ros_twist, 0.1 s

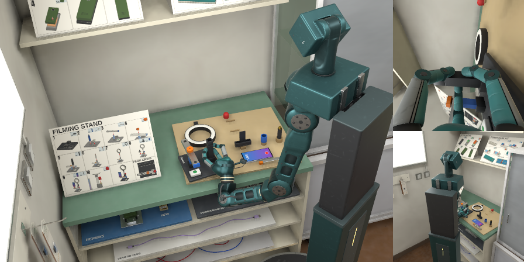R 507 -2 94, 92 -38 10, 28 43 -86, 24, tips 0 -18 150, 14 8 149, -24 14 153. Base. Camera -513 991 1375, 58 -51 -64, -71 -70 -7

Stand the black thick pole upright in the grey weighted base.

twist: {linear: {x: -0.001, y: 0.006, z: -0.003}, angular: {x: 0.04, y: 0.03, z: 0.00}}
gripper: {position: 0.009}
thumb: {thumb_x: 0.000, thumb_y: 0.000, thumb_z: 0.000}
index: {index_x: 0.019, index_y: 0.014, index_z: 0.006}
middle: {middle_x: -0.013, middle_y: 0.002, middle_z: 0.011}
cmd_vel: {linear: {x: 0.000, y: 0.000}, angular: {z: 0.00}}
